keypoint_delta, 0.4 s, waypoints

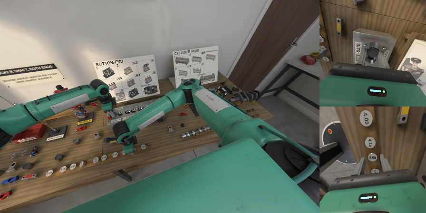R -163 635 223, -1 100 0, -30 0 95, 45. L -303 555 424, 0 100 0, -30 0 95, 34. Base. Camera 1479, 0 76 65, 100 0 0

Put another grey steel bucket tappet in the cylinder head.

R500500500 L500509500504500488496500511 B500500500
